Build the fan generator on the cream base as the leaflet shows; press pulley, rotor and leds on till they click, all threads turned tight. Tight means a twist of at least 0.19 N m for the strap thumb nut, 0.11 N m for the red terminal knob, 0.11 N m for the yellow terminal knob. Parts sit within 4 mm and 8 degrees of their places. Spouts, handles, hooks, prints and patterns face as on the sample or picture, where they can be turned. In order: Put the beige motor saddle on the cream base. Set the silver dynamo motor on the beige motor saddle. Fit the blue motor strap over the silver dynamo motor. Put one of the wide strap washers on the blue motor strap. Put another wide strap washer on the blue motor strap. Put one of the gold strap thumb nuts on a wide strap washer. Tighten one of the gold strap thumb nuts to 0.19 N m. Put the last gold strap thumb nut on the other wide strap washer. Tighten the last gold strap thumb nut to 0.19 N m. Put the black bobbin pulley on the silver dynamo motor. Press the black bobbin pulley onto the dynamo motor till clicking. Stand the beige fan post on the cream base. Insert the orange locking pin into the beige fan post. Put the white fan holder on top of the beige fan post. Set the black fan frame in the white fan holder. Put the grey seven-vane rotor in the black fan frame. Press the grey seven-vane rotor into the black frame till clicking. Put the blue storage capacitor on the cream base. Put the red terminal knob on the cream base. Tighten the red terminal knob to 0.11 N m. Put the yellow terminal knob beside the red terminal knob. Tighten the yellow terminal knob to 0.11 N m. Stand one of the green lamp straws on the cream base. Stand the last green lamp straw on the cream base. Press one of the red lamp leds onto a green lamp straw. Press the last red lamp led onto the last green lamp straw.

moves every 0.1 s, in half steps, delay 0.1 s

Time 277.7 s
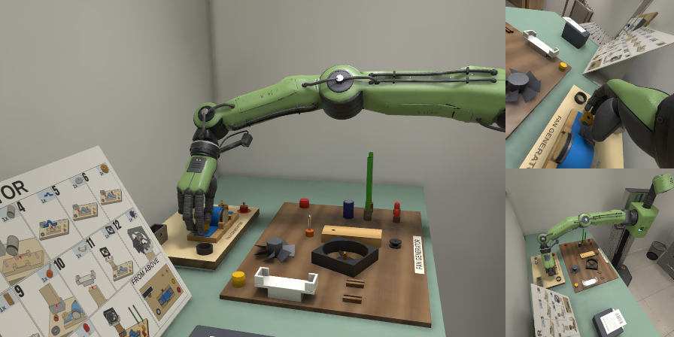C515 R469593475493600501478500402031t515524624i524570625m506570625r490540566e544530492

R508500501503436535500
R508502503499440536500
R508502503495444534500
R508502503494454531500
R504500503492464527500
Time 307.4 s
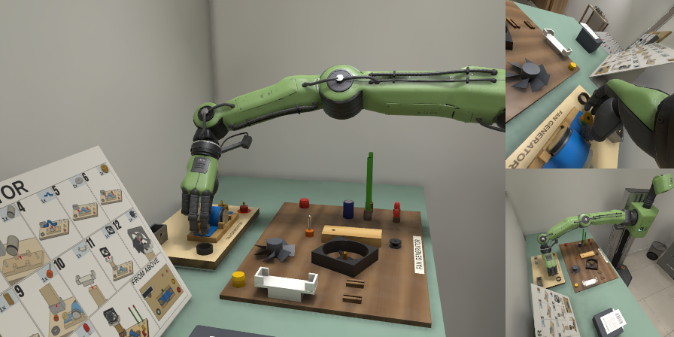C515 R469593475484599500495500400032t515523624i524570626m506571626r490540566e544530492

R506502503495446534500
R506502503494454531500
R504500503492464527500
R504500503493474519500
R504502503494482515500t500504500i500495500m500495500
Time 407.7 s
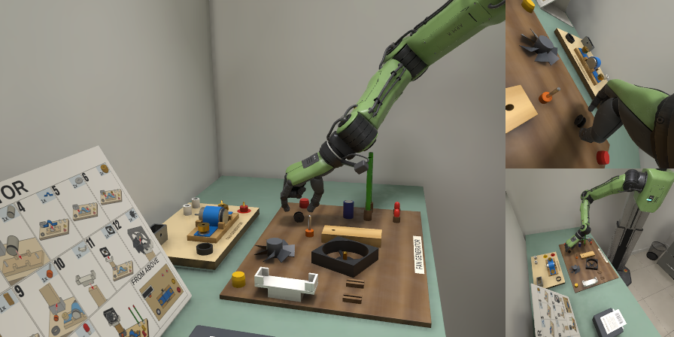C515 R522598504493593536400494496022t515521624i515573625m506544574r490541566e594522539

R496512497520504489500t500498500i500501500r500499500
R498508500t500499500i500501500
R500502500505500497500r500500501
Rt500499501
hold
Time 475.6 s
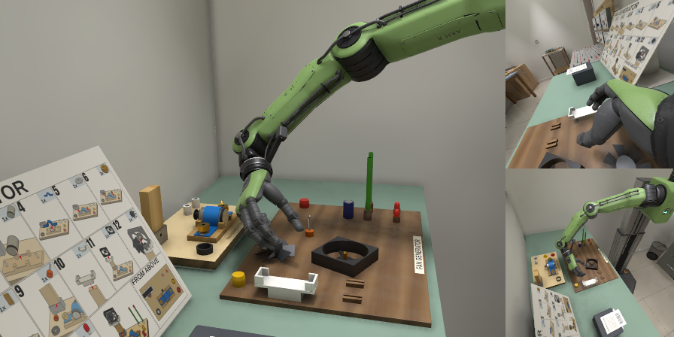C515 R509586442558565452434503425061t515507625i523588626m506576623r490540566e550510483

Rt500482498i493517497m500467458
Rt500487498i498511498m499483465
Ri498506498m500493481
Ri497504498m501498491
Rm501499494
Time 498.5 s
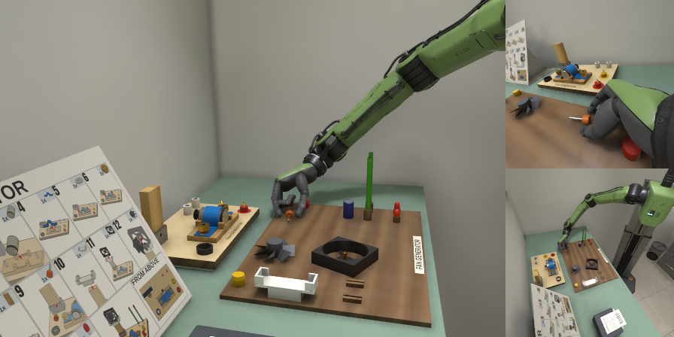C515 R517603512490571430401500514014t516526624i515567626m506543574r490541566e599523537

Ri500494500
Rt500504500i501493500
Rt499505500i500493500
Rt499505500i500493500
Rt499503499i500495498
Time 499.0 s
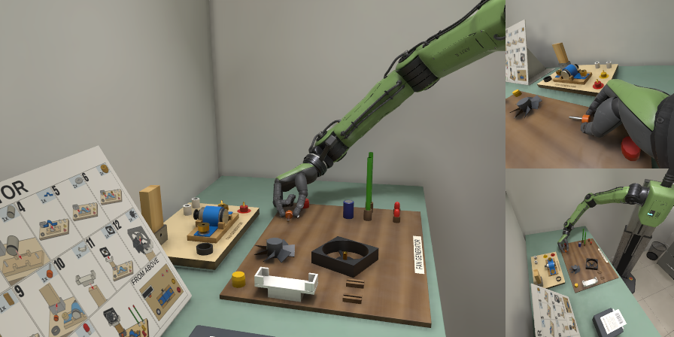C515 R517603512490571430401500514006t516531625i515560627m506543574r490541566e599523537

Rt500507497i501491496m500500498r500500498
Rt501513496i503487495m500500497r500500497
Rt500514495i502487495
Rt500514496m500500497r500500497
R500500498t500509497i501491497m500500497r500500497
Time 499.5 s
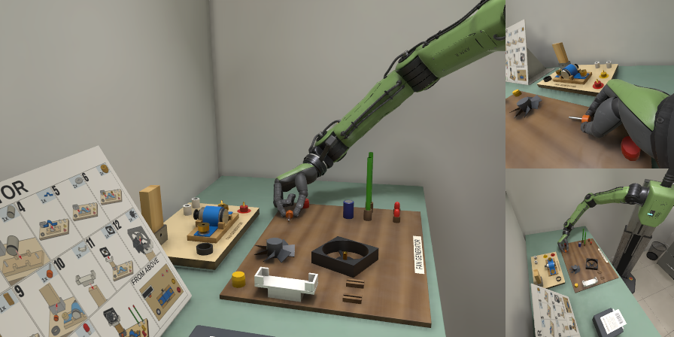C515 R517603512490571430401501514005t516531624i516559625m506544572r490541564e599523538

Rt500508498i501492498m500500497
Rt500507498i501494498m500500497r500500497
Rt500509498i501492498m500500497
R495488507500498500500t500511497i502490497m500500497r500501497
R485466522500494498500t500512497i502489497m500500497
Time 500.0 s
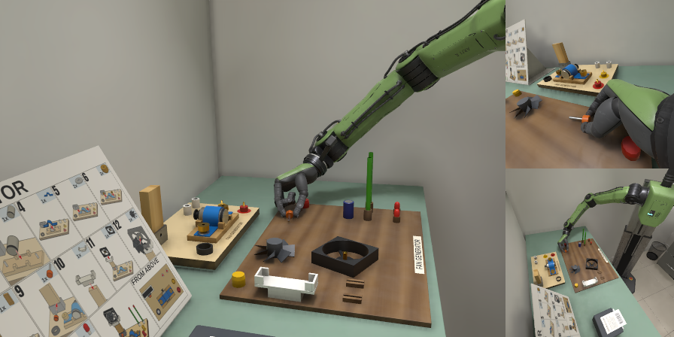C515 R516602513491571430401501514005t515531624i516559626m506544567r490541559e599522538

R468454540502500498500t501510497i502490496m500500497r500501498
R452458556506514499500t501506499i501494498m500501498r500501498
R443472561508528501500r500501500
R442486554512534504500m500500501
R447496545511536506500t501508498
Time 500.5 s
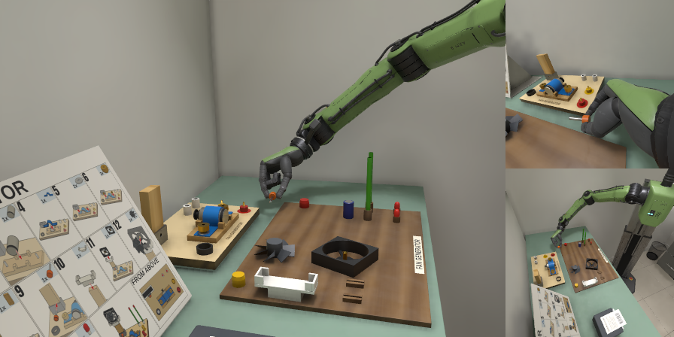C515 R504594526481575436404499528006t515531625i516559626m506545564r490543557e594516537

R452498540511538506500
R456498540511538506500t501509498i501492498
R458494541511538506500t500506498i500493498
R464492541511538506500
R468490542511538506500t501506499r500499501
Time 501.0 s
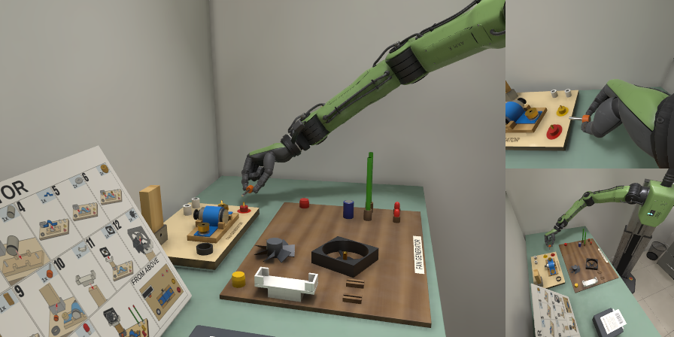C515 R492593537459579454419491557006t515531624i516560626m506544565r490543558e592518536

R474488543509538505500m500500501
R478486541509538505500
R482484542509536505500
R484482542509538505500
R490482541507538507500
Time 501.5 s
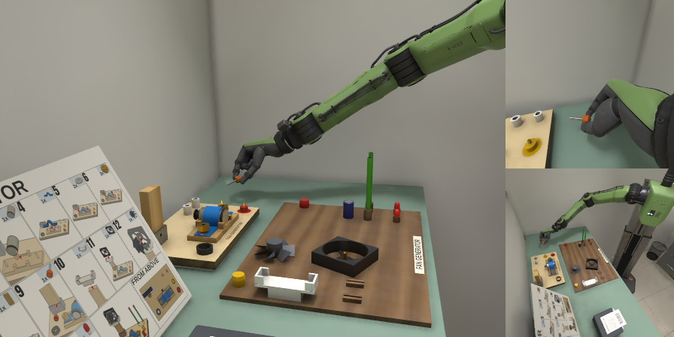C515 R486589550443579477443482580006t516531625i516559626m506544566r490542558e591520535

R494480540507538507500
R498478540507538505500
R503476539507538505500
R507476535507538505500
R511474534507538505500
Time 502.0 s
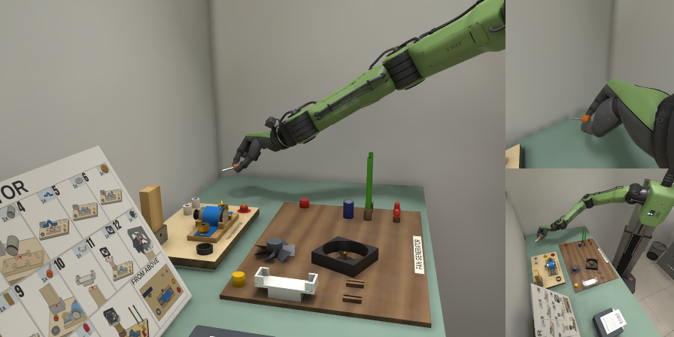C515 R486583562436576506477474594006t516531625i516559626m506544566r490542558e589521533

R516474532507538507500
R520474529505538507500
R525474526505538507500
R529472524507538505500
R531472523507538505500
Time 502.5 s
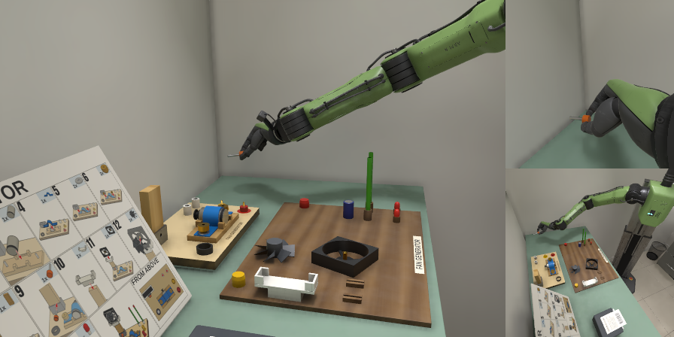C515 R491577569437572529508469595006t516531625i516559626m506544566r490542558e588523532

R534472519505538505500
R537472513505538505500
R539472512507538505500
R543472508507538505500t500507498
R546472504505538505500
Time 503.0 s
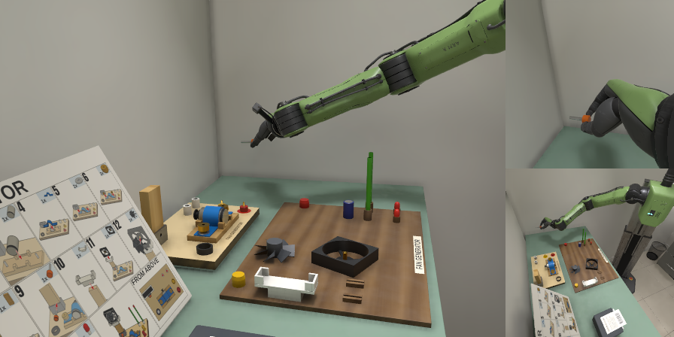C515 R503569574449567555543465583006t516531625i516559626m506544566r490542558e586524530

R547470498505538505500
R549470495506538503500t501508497i502491497m500500499r500501499
R550472491506538503500t501510497i502490497m500500498
R548472487506536503500t501511497i502489496r500501498
R544474486506532503500t501512497i501488496m500501498
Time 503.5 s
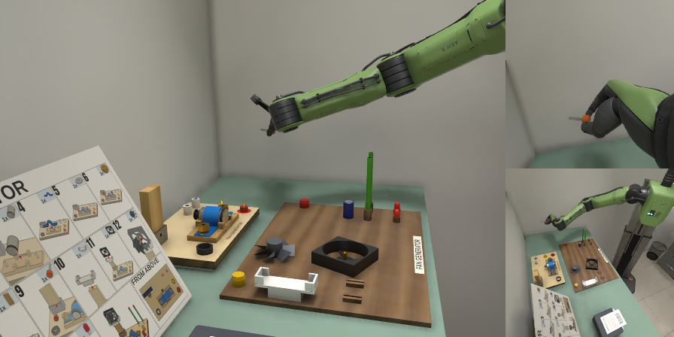C515 R515562573468562572569463562005t516531624i516559626m506544564r490543557e584525528

R536480487504528503500t501514496i501487495
R525486491504518501500i502487496
R513492496502508500500t501510497i502491497m500500499r500500499
Rt501506498i501494498m500499500r501500500
Rm500499501r500500501
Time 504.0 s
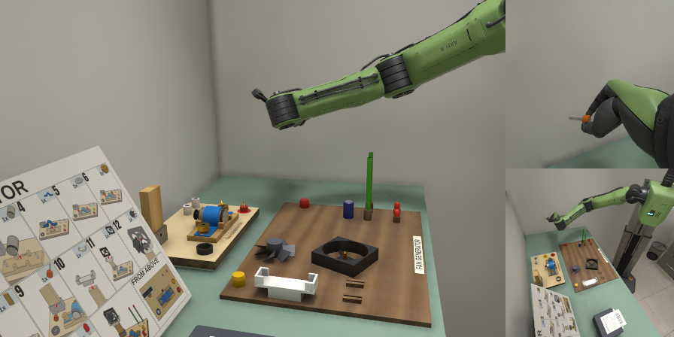C515 R520559571476560576575462554006t516531624i516559626m506545563r490543556e583526528

Rm500499502r500499502
Rm500500502 B500500503
B500500512
B500500526
B500500541
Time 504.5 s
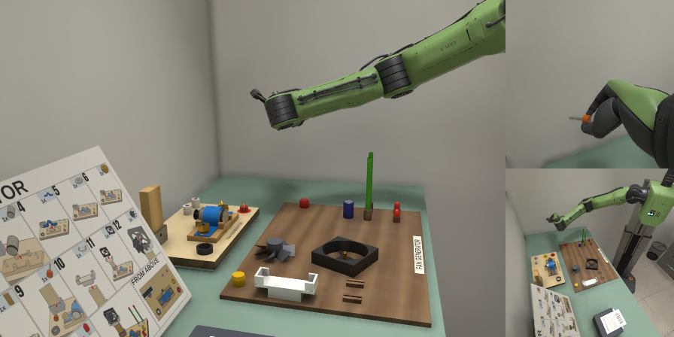C515 R514560565472560575573462557006t516531624i516559626m507544565r490542558e580526525

R499498496 B500500553
B500500562
R501498496 B500500570
B500500576
R500500498 B500500580
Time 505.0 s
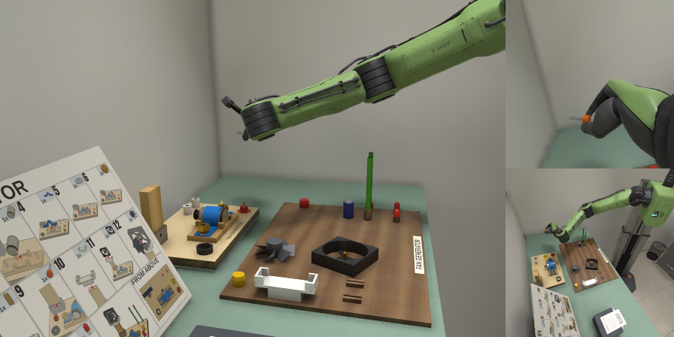C515 R490559530457561567559462572006t516531624i516559626m507544565r490542558e562526504

B500500580
B500500577
B500500573
B500500565
B500500556
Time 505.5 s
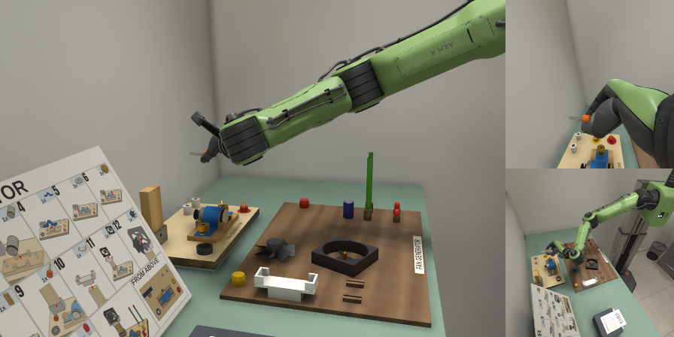C515 R471559480441561553537462585006t516531624i516559626m507544565r490542558e547526475

B500500545
R500500502 B500500532
B500500518
hold
R499500504
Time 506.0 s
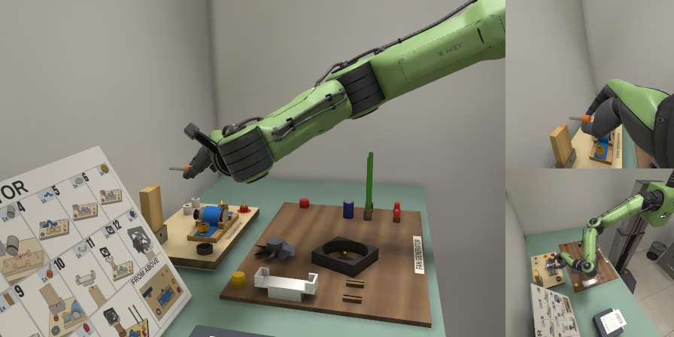C515 R467559460436560547529462588006t516531624i516559626m507544565r490542558e544526463

hold
hold
hold
hold
R500506500e500506500
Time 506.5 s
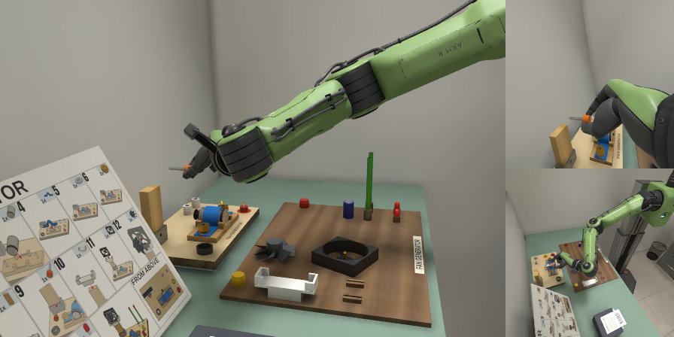C515 R467560461436560547529462588006t516531624i516559626m507544565r490542558e544526463

R500520500e500520500
R500536500e500536500
R500548500e500546500
R500556500e502550500
R500554498e502550500
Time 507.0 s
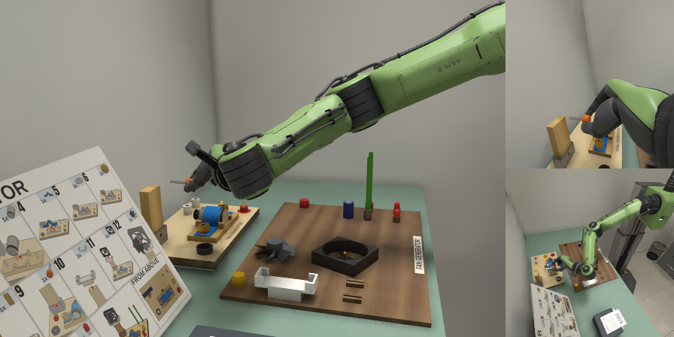C515 R467569461436561547529462588006t516531624i516559626m507544565r490542558e544535463

R500550498e500548500
R500546498e500546500
R500548498e500546500
R500548498e500548500
R500548500e500548500
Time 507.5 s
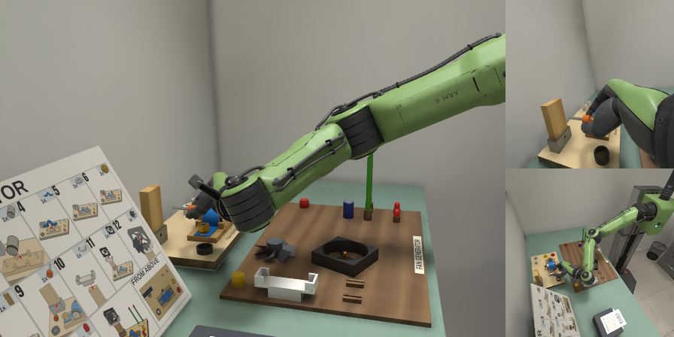C515 R467584461436561547528463588006t516531624i516559626m507544565r490542558e544547463

R500544500e500546500
R500536500e498542500
R500522498e498528500
Re498512500
hold
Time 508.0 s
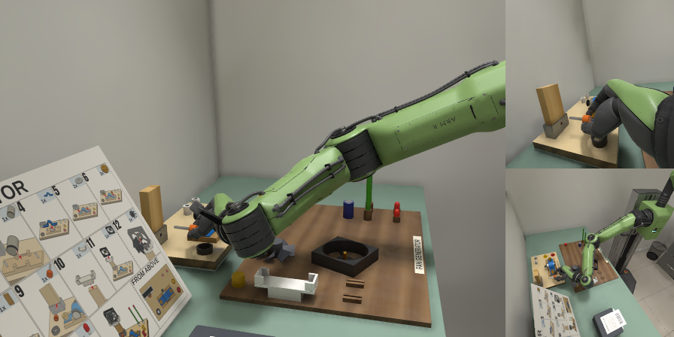C515 R467590461436560547529462588006t516531624i516559626m507544565r490542558e544556463

hold
hold
hold
R487512508496500497500
R475522519492500497500
R473526522493502495500
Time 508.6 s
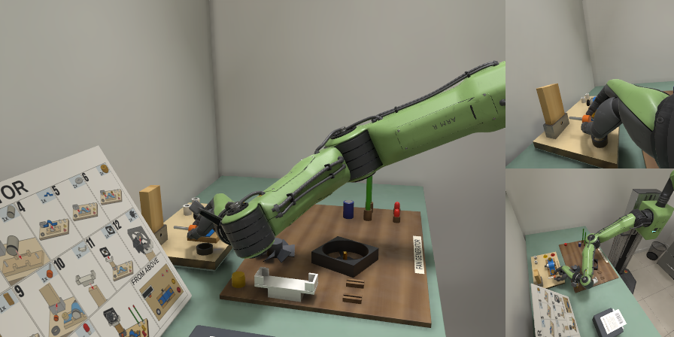C515 R465591462436562546529463589006t516531624i516559626m507544565r490542558e544556462

R477526519493500495500t501507498m500500501r500500501
R486516510t501507499
hold
hold
hold
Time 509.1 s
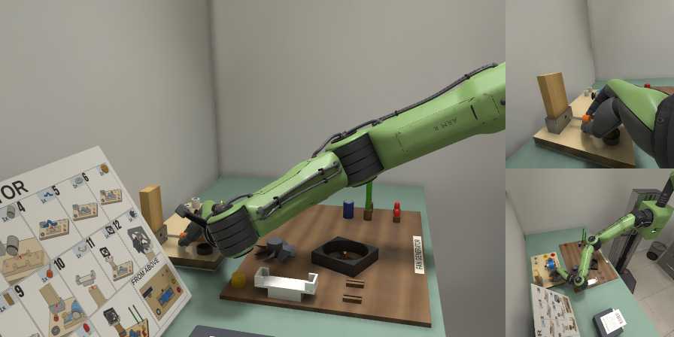C515 R462596465438565544528466590006t516531624i516559626m507544566r490542559e544557460

R496500501498500502500
R492502503497500504500
R490502503497500504500
R489500505497500504500
R489498505498500502500
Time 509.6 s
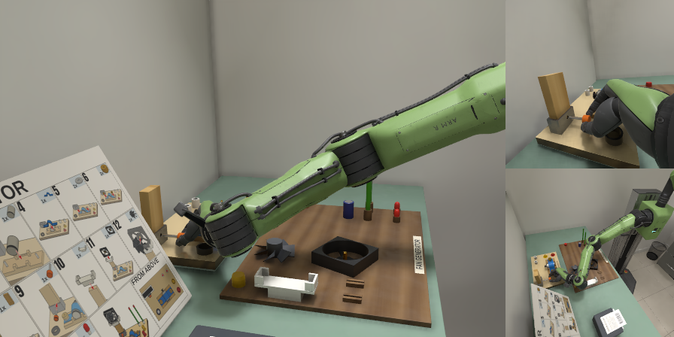C515 R460596466437565542528469591006t516531624i516559626m507544566r490542559e544557460

R490498503498500502500
hold
hold
R498502500500500500500t501508498i501492498
Rt501509497i501491497m500500499r500500499
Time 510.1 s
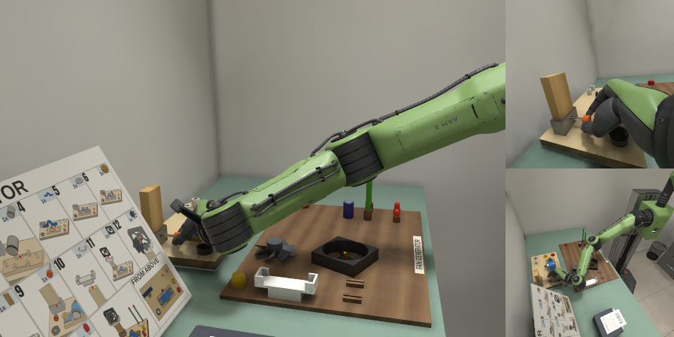C515 R458596466436565541528470591006t515531624i516559626m507544566r490542559e543557459

Rt502511497i502489497m500500498r500501498
R498500502500500502500t502512497i502487496
Rt502513496i502486495m500500498r500501498
R494500503498500502500
R492500503498500502500
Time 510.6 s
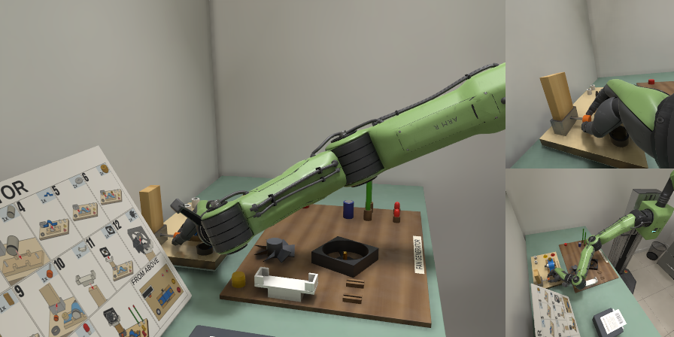C515 R458596466436565541529471591005t515532624i516559626m507545564r490543556e543557459

R490500503498500502500i502487496
R492500503498500502500
R494500503
hold
hold
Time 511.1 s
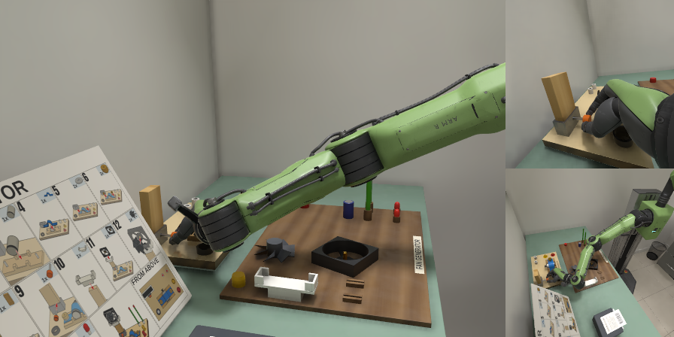C515 R457596467435565540529473592005t515532624i516559626m507544563r490543556e543557458

hold
R496500501498502502500
R492500501495502503500
R488500502494502503500
R487500504
R487500504496500501500
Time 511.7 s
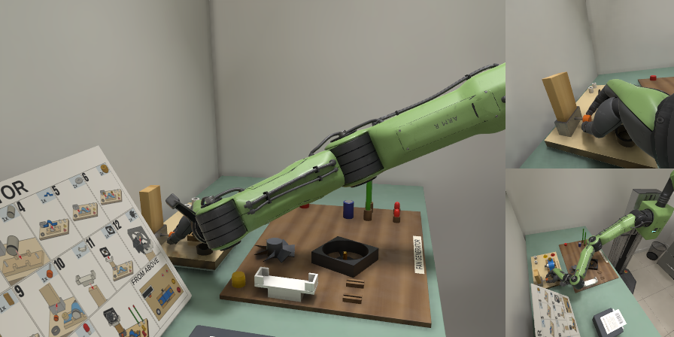C515 R455596467434565538531476592005t515532624i516559626m507544563r490543556e543557457

R489500505
hold
hold
hold
R496500501500500502500
R494502503498500502500
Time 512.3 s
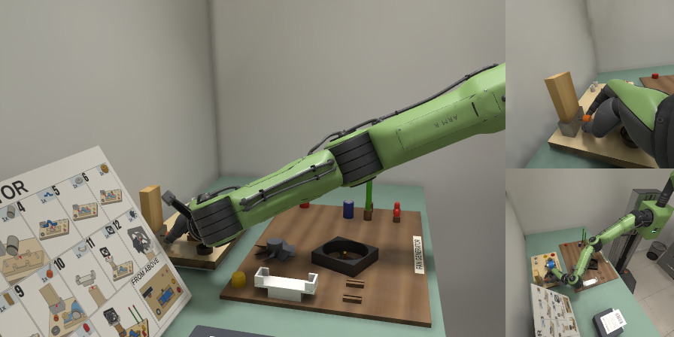C515 R454596468434565537531478593005t515532624i516559626m507544563r490543556e542556456

R489502505496500501500
R485500506496500501500
R485500506495500503500
R485500506495500503500
R487500504496500501500
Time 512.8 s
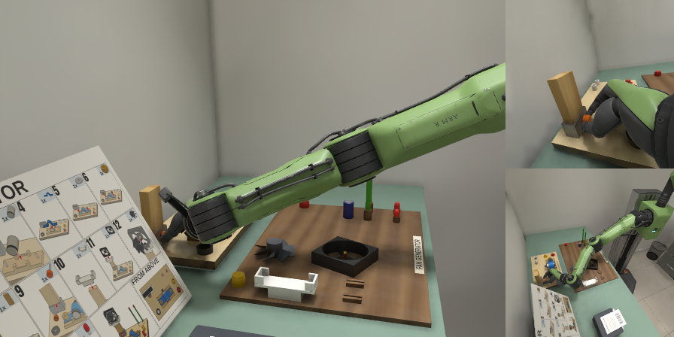C515 R451596469433565535531482593005t515532624i516559626m507544563r490543556e542556455

R490500503496500501500
R489500505
hold
hold
hold
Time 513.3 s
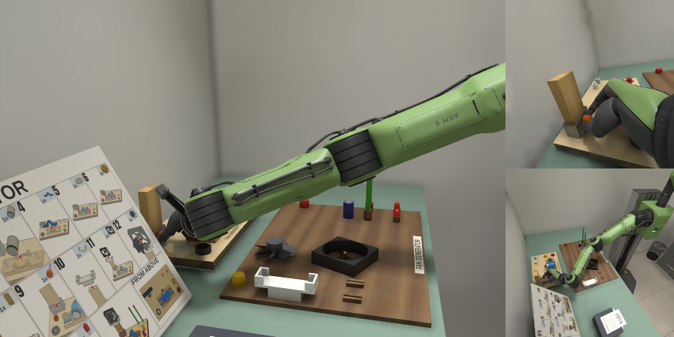C515 R450596469433566534532484594005t515532624i515560626m507544563r490543556e541556454

hold
hold
R498500500t502509498i502490497
R500500500t500502499i500497499
Rt500499500i500501500
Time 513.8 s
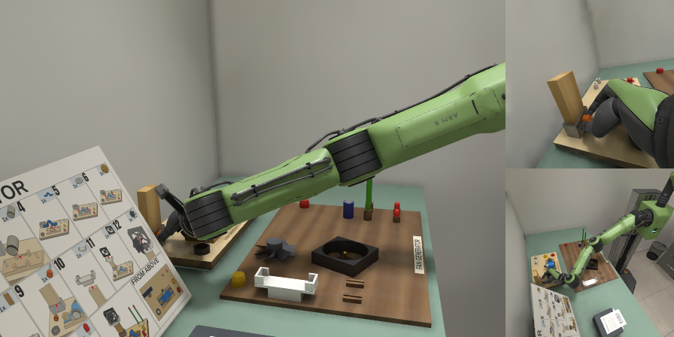C515 R450596469432566534531484594006t516531624i515560626m507544563r490543556e541556454

R500500500500500500500t500498500i500502500
Rt500497500i500503500
Rt500496500i499505500m500500501
Rt499494500i499509499m500499505r500498504
Rt499497500m500499504r500497506
Ri500503499m500499507r500498508
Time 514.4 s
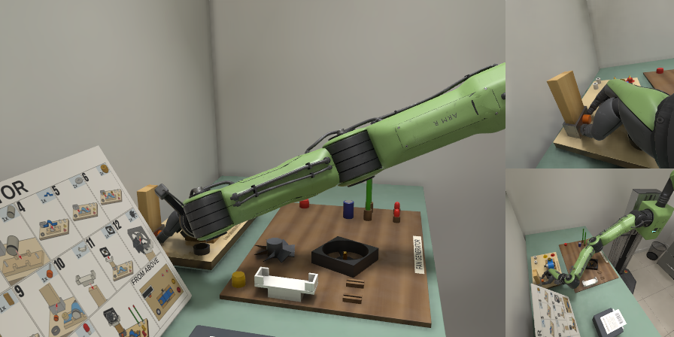C515 R450596469432566534531484594016t515525624i515569625m507544567r490541559e541556454

hold
Ri500499500m500500505r500500504
hold
Rm499500502
Rm499501502
Ri500499500
hold
R502498498
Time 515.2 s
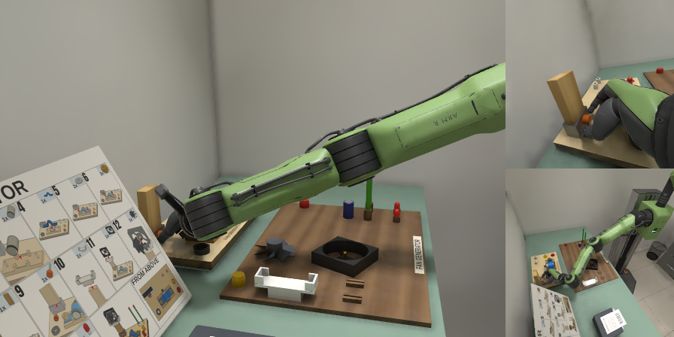C515 R450596469432566534531484594016t515525624i515569625m506544574r490540566e541556454

hold
hold
hold
R512476486506502499500
R524454471512500498500
R524446457519490495500
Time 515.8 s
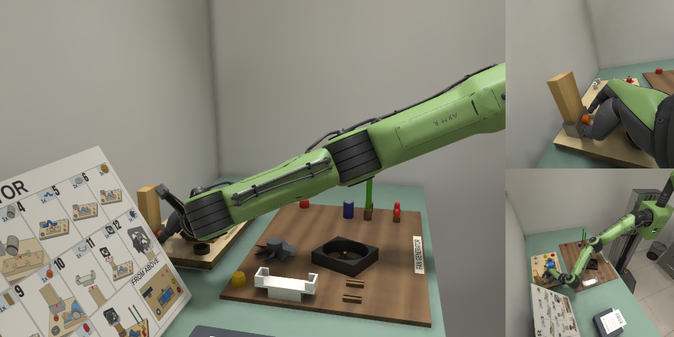C515 R451593467433565536532482593016t515525624i515569625m506544574r490540566e541555456

R519456450521478491500
R516464446522472489500
R518470444522470489500
R518470442522468489500
R521472440521468491500
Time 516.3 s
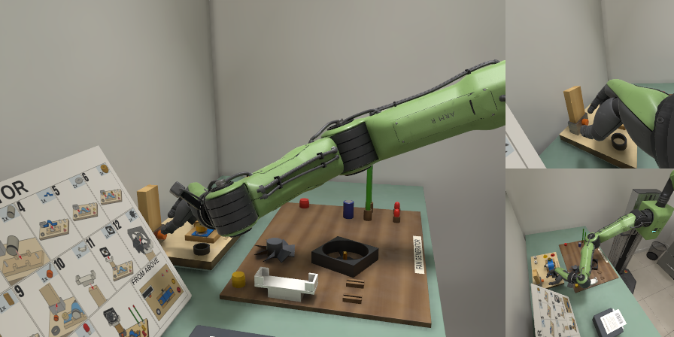C515 R457582452430564533506460592016t515525624i515569625m506544574r490540566e541550463

R521474440519468493500
R522476441519466493500
R521476438517466494500
R521480436515466494500
R521480434515464494500
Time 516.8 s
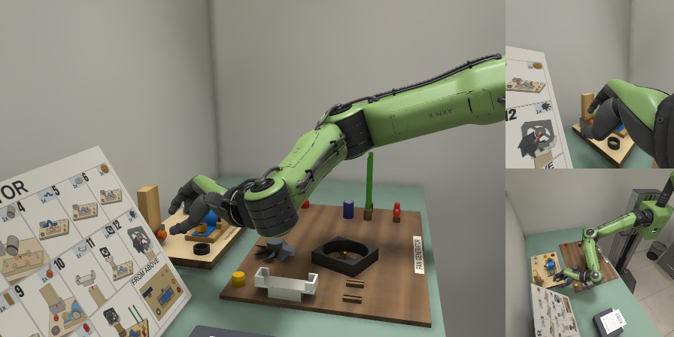C515 R462576436426564521477447581016t515525624i515569625m506544574r490540566e541544467

R521482434515464496500
R524484433513464496500
R524486431513464496500
R524488429513462496500
R526490431513462496500
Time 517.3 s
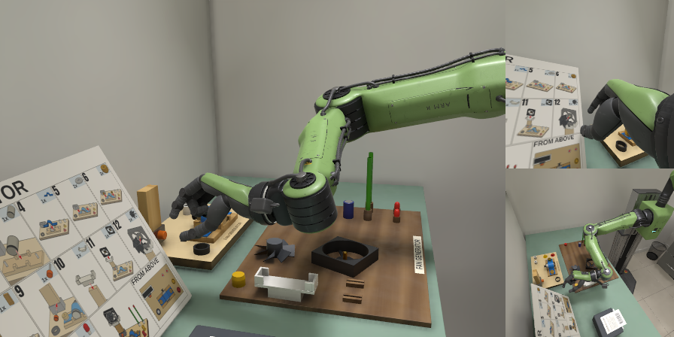C515 R468572420424565506453440565016t515525624i515569625m506544574r490540566e539535467

R528492429511462495500
R530492430511462495500
R532494430511462495500
R534498430509462495500
R536500430509462493500
